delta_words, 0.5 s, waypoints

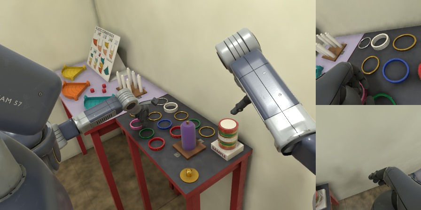R 214 399 508, -15 93 34, 96 21 -16, 96, tips 15 -12 123, 21 106 124, 4 106 125, -13 107 122, -28 104 102. L -132 679 879, 7 100 -1, -13 0 -99, 8, tips 17 -29 106, 18 -60 107, 6 -44 74, -10 -40 66, -22 -39 59. Base. Camera 718, -7 55 83, 99 12 0

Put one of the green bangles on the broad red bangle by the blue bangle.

R right 0 tipaway 0 L down 2 away 2 tipaway 0 close 1t500498501i499497501m500500501r500499500l500501500 B500500500
